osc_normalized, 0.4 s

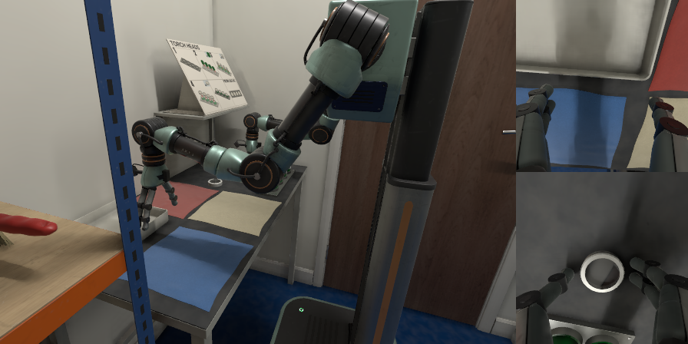R 485 -374 769, 3 0 -100, 31 -95 1, 77, tips 0 -48 146, 12 46 147, -12 46 147. L 545 237 825, 0 0 -100, 0 -100 0, 126, tips 0 75 145, 12 -74 147, -12 -74 147. Base. Camera 58 830 1216, 29 -89 -34, -95 -32 3

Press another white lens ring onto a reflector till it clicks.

[0.000, -0.003, -0.014, 0.014, 0.047, 0.033, -0.24, 0.000, 0.000, 0.000, 0.000, 0.000, 0.000, 0.000, 0.000, 0.000, 0.000, 0.000, 0.000, 0.000, 0.000, 0.000, -1.00, 0.000, 0.000, 0.000, 0.000, 0.000, 0.000, 0.000, 0.000, 0.000, 0.000, 0.000, 0.000]
